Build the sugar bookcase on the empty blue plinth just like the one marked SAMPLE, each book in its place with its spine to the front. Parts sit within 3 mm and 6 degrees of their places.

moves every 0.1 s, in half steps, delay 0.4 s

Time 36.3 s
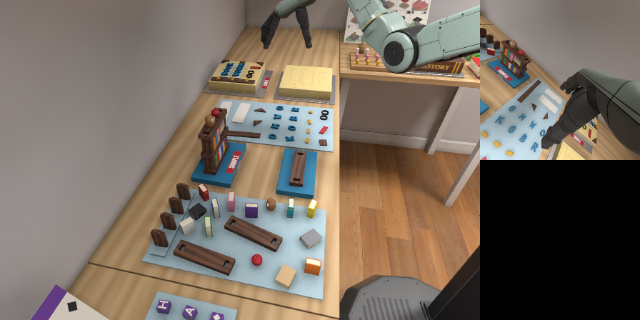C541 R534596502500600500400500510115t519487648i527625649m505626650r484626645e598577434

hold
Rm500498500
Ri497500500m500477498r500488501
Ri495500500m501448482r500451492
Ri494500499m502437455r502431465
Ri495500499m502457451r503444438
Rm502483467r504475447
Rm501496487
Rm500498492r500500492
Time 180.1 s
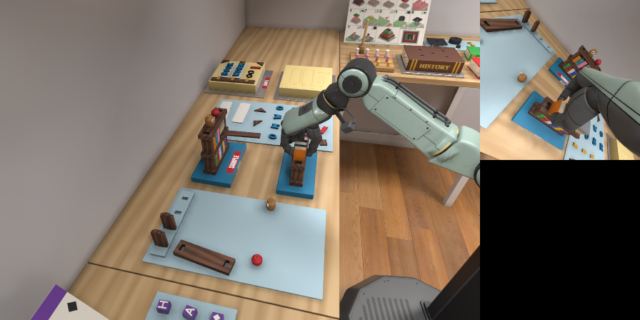C541 R536640417512598514403508524016t519531649i520580650m508554576r487551568e628609363

Rt500493500i499507500m500499504r500499503
R500494500m500499508r500498507
R500482500t500497500m500498509r500497508
R497458499i500501499m500500507r500499506
R489436494m500500503r500499505
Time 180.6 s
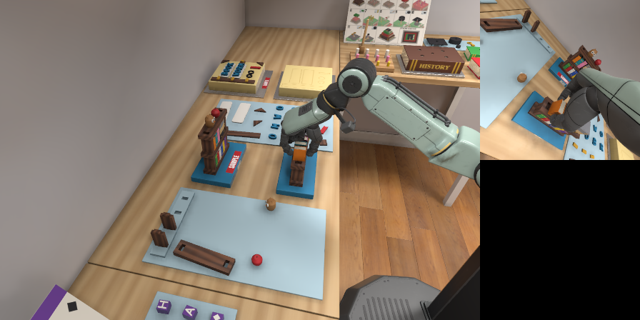C541 R536640417512598514403508524021t519528649i520583650m508554576r487551568e628609363

R464426484498500501500i500499500m500500503r500500503
R434430472496500501500m500500503r500500502
R407452458495500504500
R390476452495500504500
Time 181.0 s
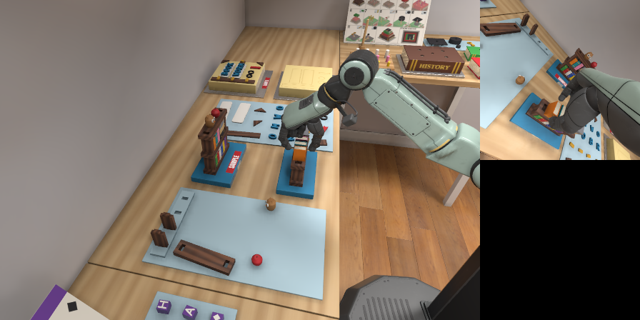C541 R535633417512598514403508524027t519524649i519589650m508552586r487549577e626609364

R382490449493500505500
R381496447494500507500
R383500446495498508500
R384504448495500508500
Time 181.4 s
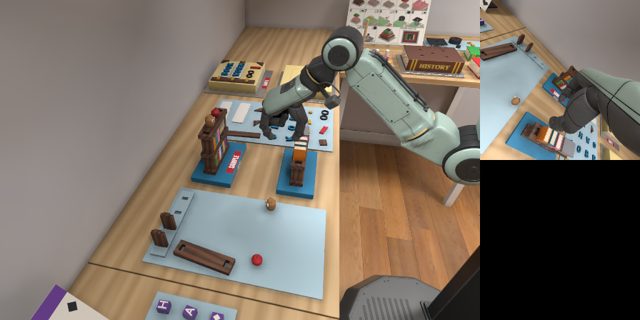C541 R519621410510599512403507524027t519524649i519588650m508552589r487549579e613607370

R384512448494500507500
R384524448495500508500
R392540453495500508500
R405552459497500508500
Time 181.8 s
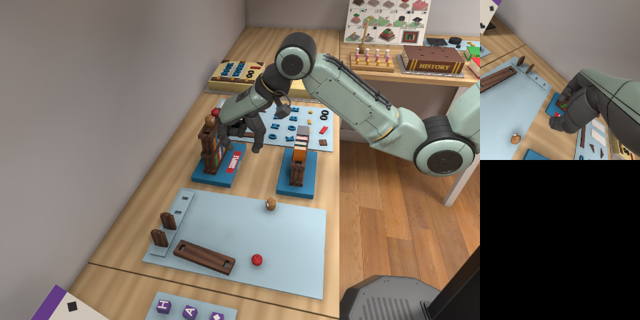C541 R492620398506600508403504524027t519524649i519588650m508552589r487549579e595601371

R416556464497500508500
R428554468497500508500
R435552471496500506500
R441552473498500505500
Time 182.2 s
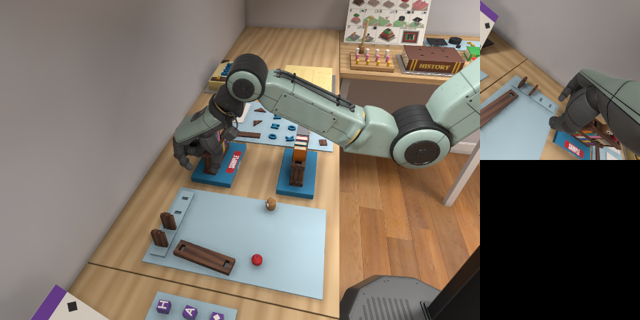C541 R468626387503600504403502524027t519524649i519588650m508552589r487549579e580593369

R452558480498500505500
R467560487498500505500
R485542495
R498522501
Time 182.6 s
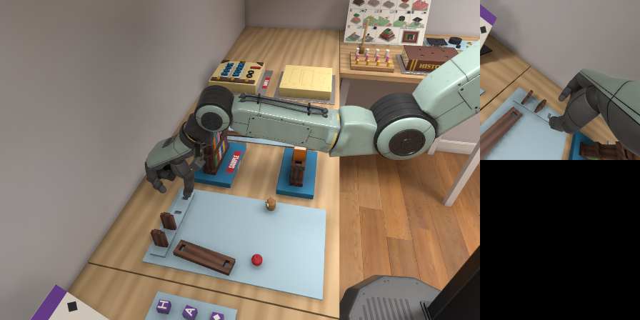C541 R452638379501600501403501524027t519524649i519588650m508552589r487549579e569585367

hold
R503504501
hold
hold
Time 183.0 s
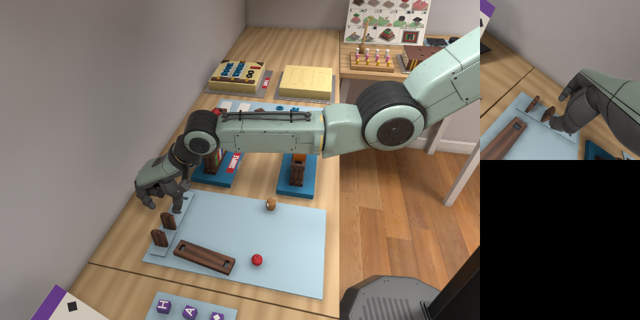C541 R445648377499600500403499523027t519524649i519588650m508552589r487549579e561579366

hold
R501502502
R501510502500502500500
R500520500
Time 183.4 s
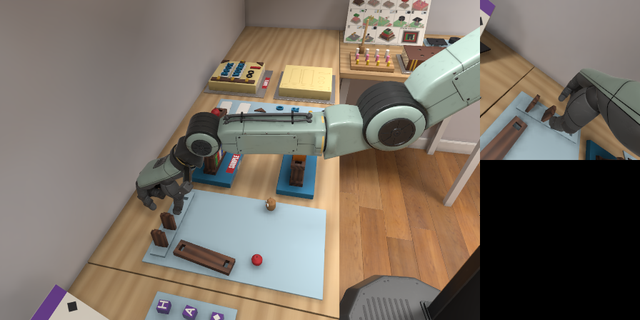C541 R445648377498600500403498524027t519524649i519588650m508552589r487549579e562579366

R500532500
R500538500
R500534500501502502500
R502526499
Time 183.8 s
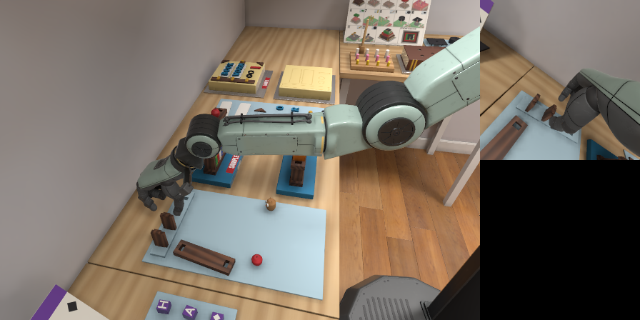C541 R446650377498600500403498524027t519524649i519588650m508552589r487549579e561579366

hold
R500502500
hold
hold
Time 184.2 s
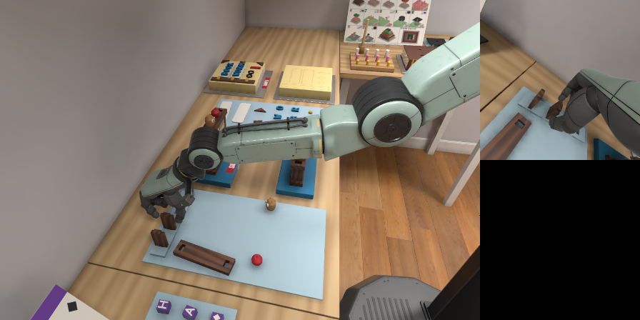C541 R445658377498600500403498525027t519524649i519588650m508552589r487549579e559577366

Rt500502500i500497500
Rt500505500i501494500
R500502500i501494500
Rt500504500i501494500
Rt500504500i500494500
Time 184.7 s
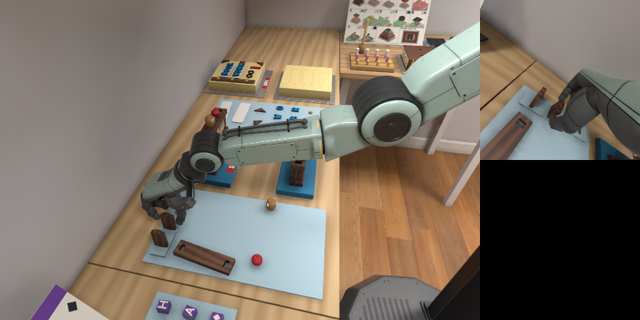C541 R446659377498600500403498525026t519524649i519588650m508552589r487549579e559576366

Rt500504500i500494500
Rt500502499i500497499
Rt500506499i501493498m500501498r500500498
Rt501511497i502488496m500500496r500500496
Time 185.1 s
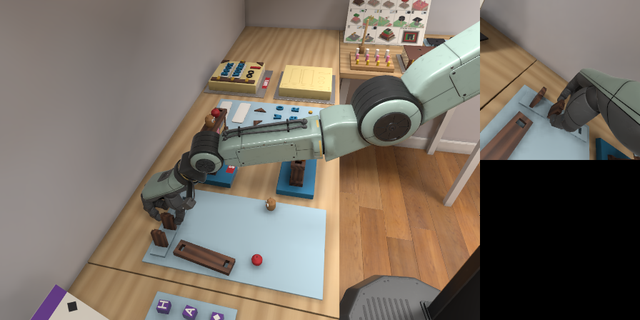C541 R446659377498600500403498525018t520529649i520581650m508552589r487549579e559576366

Rt501513497i502488497
Rt501514497i502488497m500500496r500500497
Rm500500496r500500497
Rm500500496r500500497
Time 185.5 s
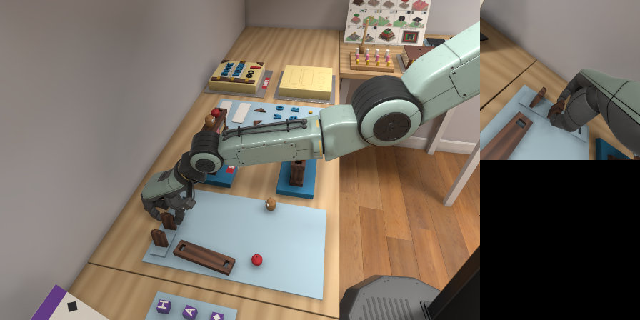C541 R446659377498600500403498525017t519530649i520579650m508553588r487549578e559576366

Rt501513497m500500496r500501497
Rm500500496r500501497
hold
R500498500m500501497r500501497
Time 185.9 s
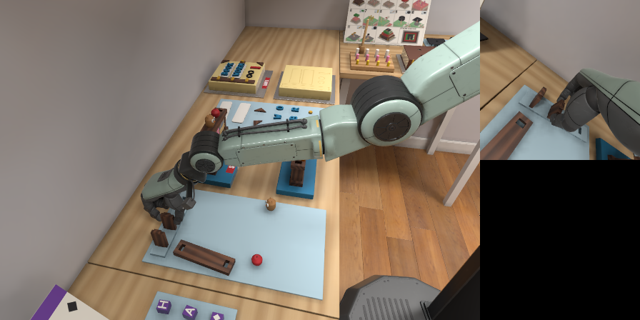C541 R446659377498600500403498525015t519531648i521578650m508552583r487549574e559576366

R500494500
R503486501
R510470505m500501499r500501499
R519458510
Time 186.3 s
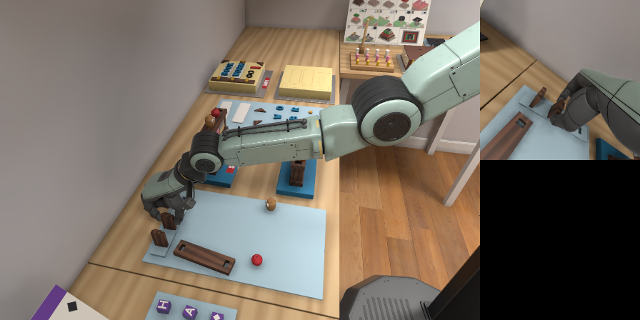C541 R446659377498600500403498525015t519531648i521578650m508552578r487550570e559576366

R526452512
R537452514
R548454518
R550456519
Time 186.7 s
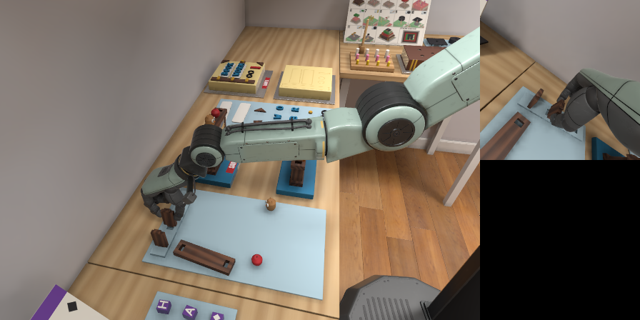C541 R447654378498600500403497525016t519531648i521578650m508554576r487551568e562579366

R553456521
R564454527
R577452533
R589456537
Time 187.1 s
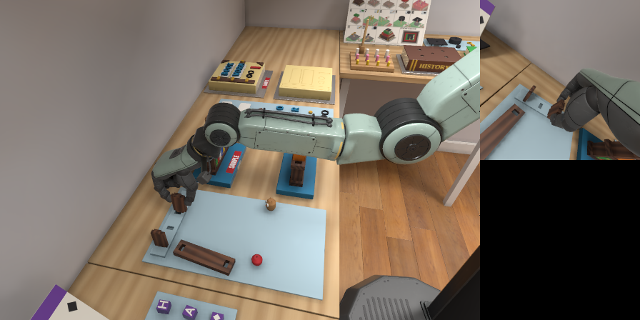C541 R456644381497600501403497525016t519531648i521578650m508554576r487551568e572588367

R602470542
R611484545
R617494548
R617500549
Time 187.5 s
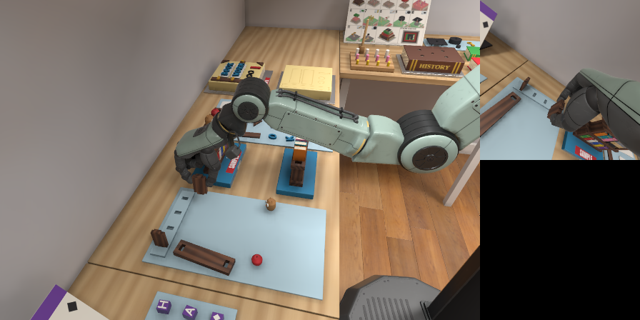C541 R471633387497600501403497525016t519531648i521578650m508554576r487551568e584596368

R619504549
R618504547
R617502548
R610502546
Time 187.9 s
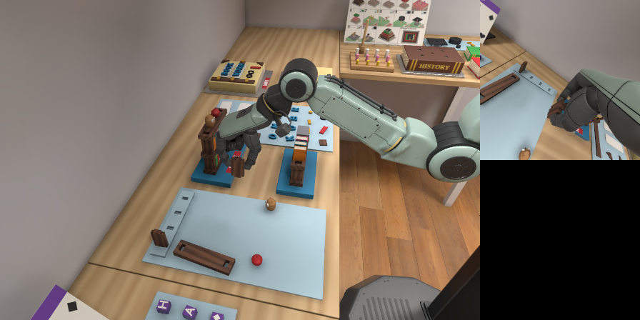C541 R495629397496600501403496525016t519531648i521578650m508554576r487551568e602604369

R595504541
R572506530
R541512518
R516514509
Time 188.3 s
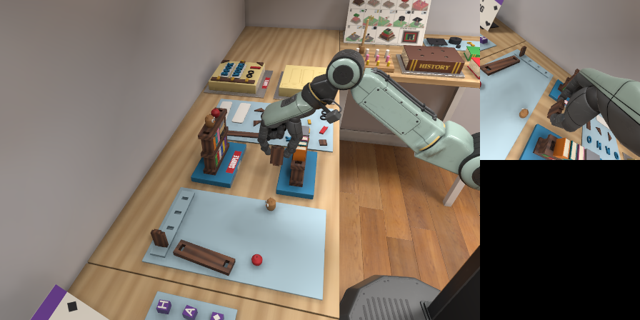C541 R521630407497600500403497525016t519531648i521578650m508554576r487551568e620608367

R505510502t502513497
hold
hold
R499500503499502498500
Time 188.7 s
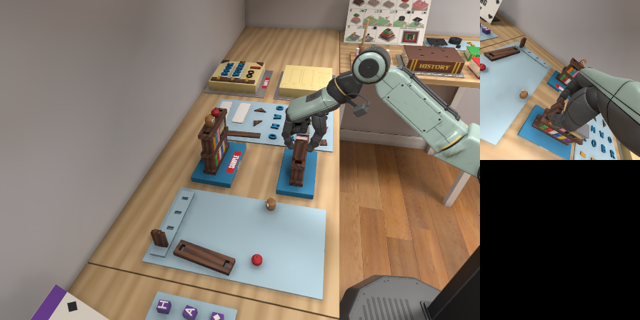C541 R535631413497600500403497525016t519531648i521578650m508554576r487551568e630609363

R498504505
R498508505501502497500
R500510504
R501510502500502500500
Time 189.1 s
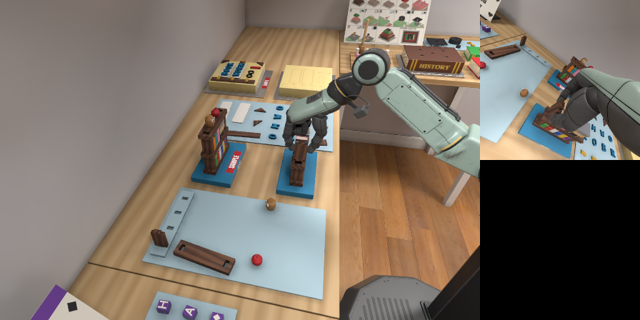C541 R535632413498600500403498525016t520531648i521578650m508554576r487551568e630609362

R501510502
R500510500
R500510500
R500508500
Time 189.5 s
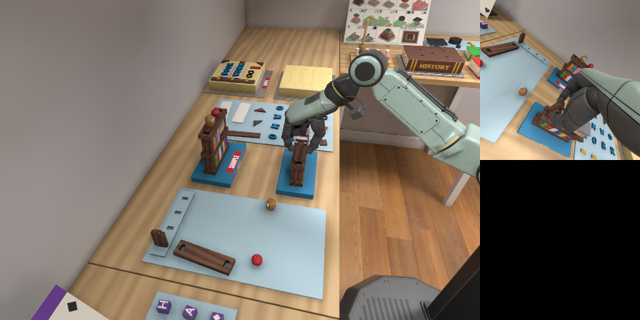C541 R535634414499600501404499527016t520531648i521578650m508554576r487551568e629609363

R500504500
R500502500
hold
hold
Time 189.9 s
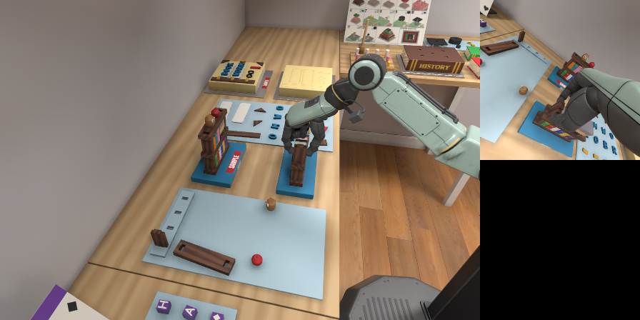C541 R535636414499600500404499527016t520531648i521578650m508554576r487551568e630609362

Rt501510498i501491498
R500500500t500503499i500497499
R500502500t500499500i500501500
hold
Rt500499500
Ri500501500
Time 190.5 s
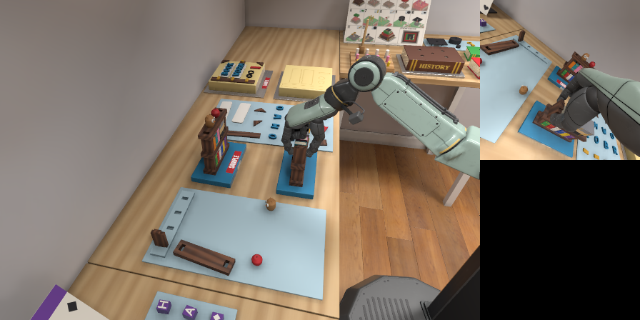C541 R535637414499600501404499527016t520531648i521579650m508554576r487551568e630609362

Rt500497500i499503500
Rt500494500i499508500m500499504r500499503
Rt500495500i499506500m500498508r500498507
Rt500498500m500498509r500497508
Rm499500507r500499507
Rt500501500m499500505r500500505
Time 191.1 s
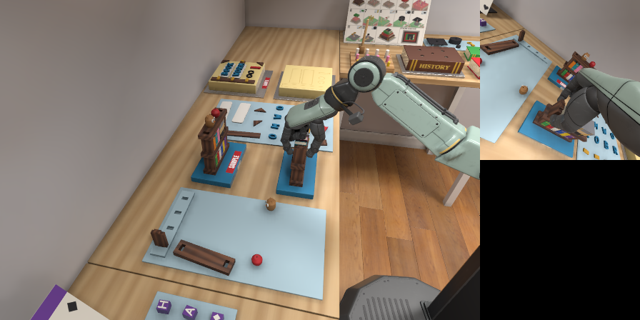C541 R535637414499600501404499527022t519527648i520583650m508554576r487551568e630609362

Rr500500503
Rm500500502
hold
Rm500501501
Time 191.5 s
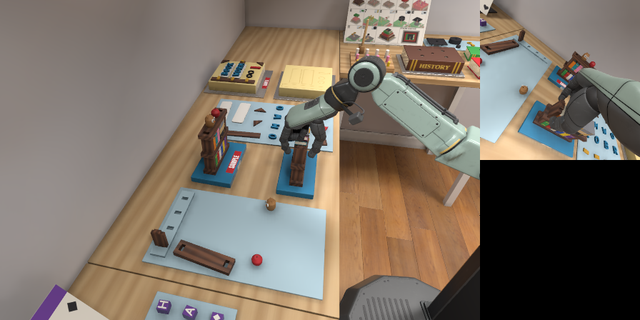C541 R535637414499600501404499527027t519524648i519588650m508552586r487549577e631609362

R500498500
R500490500
R500478500m500500501
R497458499
R492444495
R468454482497500499500
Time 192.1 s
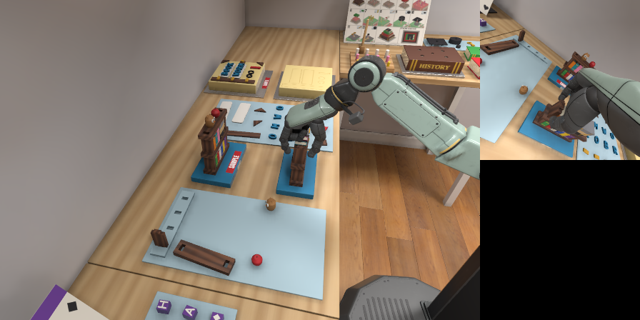C541 R535636414499600501404499527026t519525648i519588650m508552589r487548579e630609362

R441474469496498500500
R411490453494498502500
R390498441494498502500
R381500436494500502500
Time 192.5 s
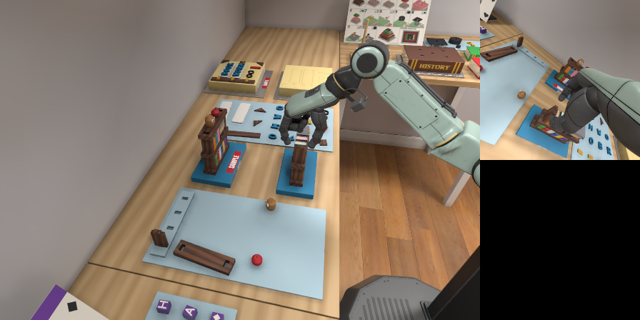C541 R533627413499600501404498527026t519525648i519588650m508552589r487548579e627609364

R379500435493500503500
R379500435493498505500
R380500437493498505500
R380500437493498505500
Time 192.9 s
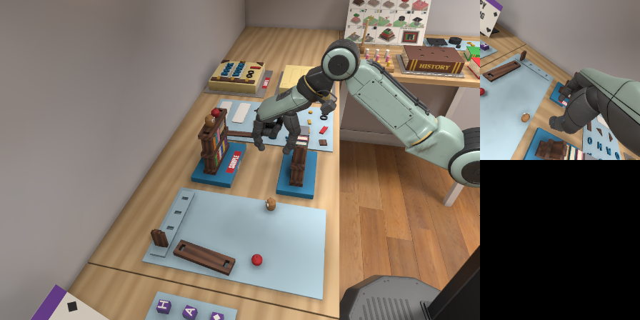C541 R513625402499600497403500526026t519525648i519588650m508552589r487548579e616607369

R381504436493498505500
R387516440495500504500
R396528446495500504500
R411538453495500504500
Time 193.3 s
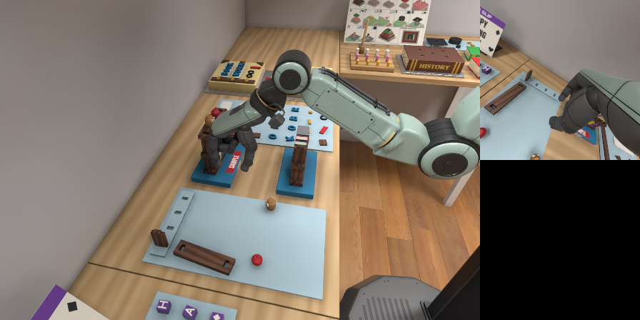C541 R486625388497600491403500525026t519525648i519588650m508552589r487548579e597602370

R427544459496500506500
R436546467496500506500
R439548470
R450552474497500503500
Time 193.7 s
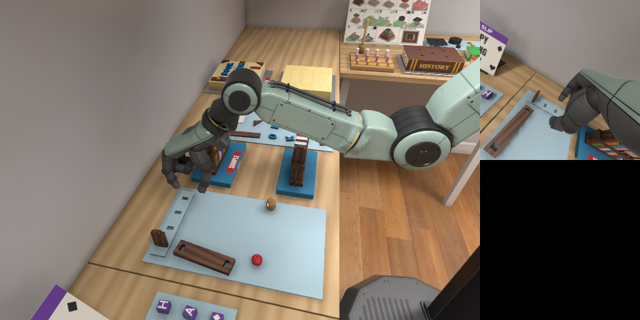C541 R462629374497599487403500524026t519525648i519588650m508552589r487548579e579593368

R461556481
R472548489499500503500
R487532494
R498518501
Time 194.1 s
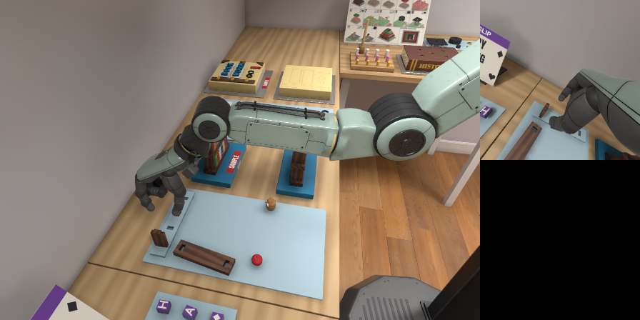C541 R447639366495599484403499524026t519525648i519588650m508552589r487548579e567584365

hold
hold
hold
hold
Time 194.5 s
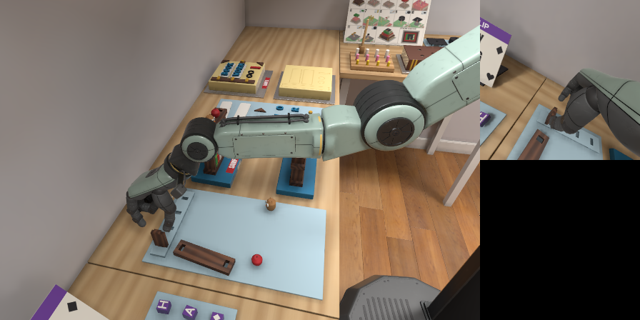C541 R442648364495598483403499524026t519525648i519588650m508552589r487548579e560578365

R500510500500502500500
R500518500
R500528500500502500500
R500534500501502502500
R502532499
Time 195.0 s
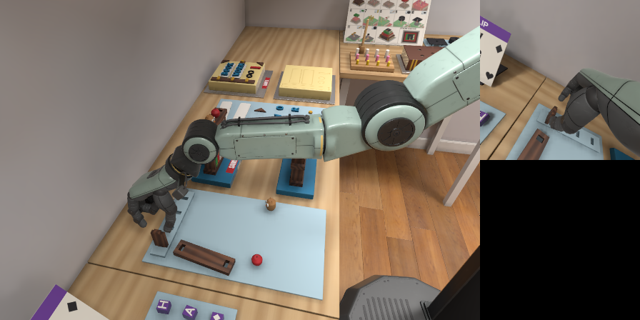C541 R442649364494598483403498524026t519525648i519588650m508552589r487548579e560578365

R500522500
R500510500
hold
hold
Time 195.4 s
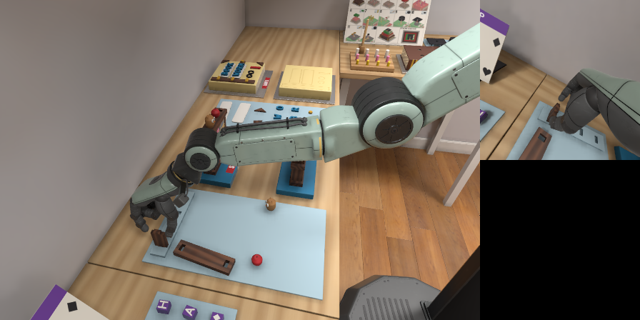C541 R442655364494598484403498525026t519525648i519588650m508552589r487548579e559576365

hold
Rt500503500i500496500
R500502500t500504500i500494500
Rt500504500
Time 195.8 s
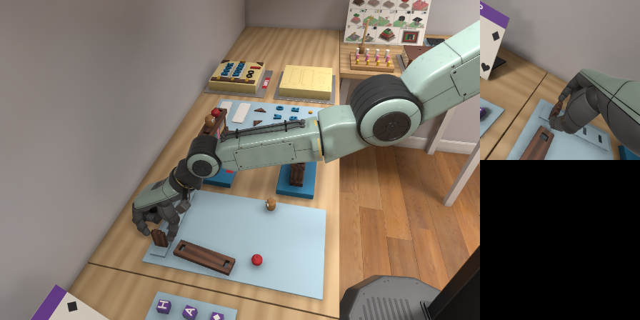C541 R442658364493598484403498525026t519525648i519588650m508552589r487548579e558575365

Rt500503500i501494500
Rt500503500i501494500
R500498500t500503500i501494500
R500492500t500501500i500497499
R501484502t500506499i500493498m500500498r500500499
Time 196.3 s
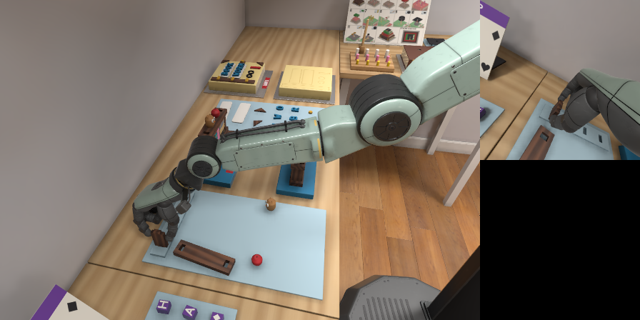C541 R442658364493598484403498525020t520528648i520583650m508552589r487548579e558575365

R507466506t501511498i501489497m500500496r500500496
R515450511t501513497i502488497
R521444516t501514497i502488497m500500496r500500496
R532446527m500500496r500500497
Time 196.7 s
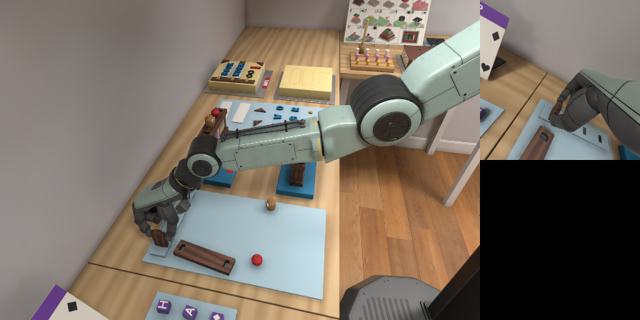C541 R442657364493598484403498525017t520529649i521579651m508552590r487548579e558575365

R541448536i502487497m500500496r500500497
R547450540m500500496r500501497
R552446542
R562440551m500500496r500501497
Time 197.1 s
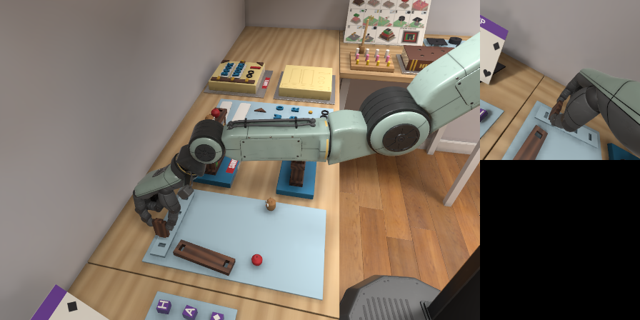C541 R445648366493598484403497525016t520530648i521578650m508552585r487548575e564582365

R569434557
R578432564m500501497r500501497
R591428576
R602438583
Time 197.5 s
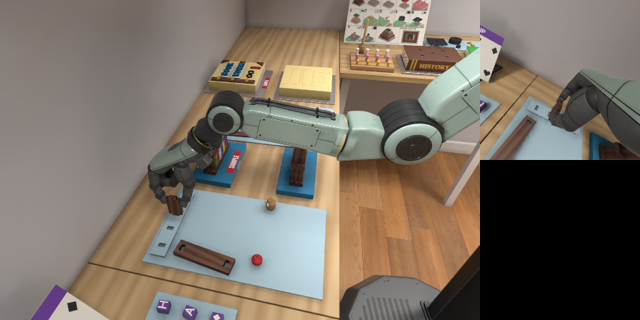C541 R455636375493598484403497526016t519530649i521578650m508553580r487549571e575590368

R606462586t502513497r499501499
R606486586
R604498587
R604500587
